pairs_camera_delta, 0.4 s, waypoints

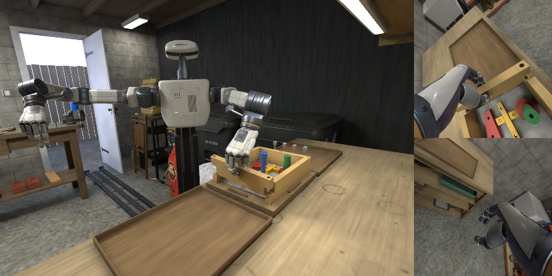R -611 15 771, 3 97 25, 50 20 -84, 38, tips 15 20 125, 24 73 125, 7 73 125, -10 40 66, -22 39 60. L 102 103 675, 14 89 44, 69 -40 60, 14, tips 14 -31 124, 23 -60 126, 5 -60 125, -10 -43 56, -22 -42 51. Base. Camera 384, -4 -97 -24

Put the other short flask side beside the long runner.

R: position x=+0 y=+0 z=+0 grip=+1 thumb thumb_x=+0 thumb_y=+0 thumb_z=+0 index index_x=+0 index_y=+1 index_z=+0 middle middle_x=+0 middle_y=+0 middle_z=+0 ring ring_x=+0 ring_y=+0 ring_z=+0 little little_x=+0 little_y=+0 little_z=+0 | L: position x=+0 y=+8 z=+5 rotation rx=-1.5 ry=+0.4 rz=-1.8 grip=-14 thumb thumb_x=+3 thumb_y=-26 thumb_z=-10 index index_x=-2 index_y=+15 index_z=-6 middle middle_x=+0 middle_y=+13 middle_z=-6 ring ring_x=+0 ring_y=+0 ring_z=+0 little little_x=+1 little_y=+1 little_z=+1 | base forward=+0 left=+0 turn_left=+0.0
